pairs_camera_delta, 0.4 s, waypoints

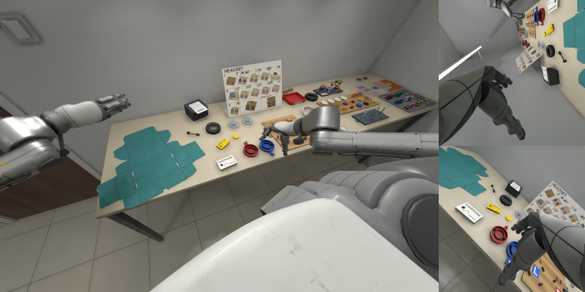R 241 -4 651, 0 65 76, -56 -63 54, 104, tips 9 -10 133, 25 112 135, 7 113 135, -11 113 131. L -402 -142 537, -11 -50 86, -97 26 2, 104, tips 9 10 133, 25 -112 135, 6 -113 135, -11 -113 131. Base. Camera 631, 0 -65 -76

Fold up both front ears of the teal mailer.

R: position x=+0 y=+0 z=+0 | L: position x=-29 y=+113 z=+11 rotation rx=-29.4 ry=+4.1 rz=-15.9 thumb thumb_x=+0 thumb_y=+0 thumb_z=+0 | base forward=+0 left=+0 turn_left=+0.0
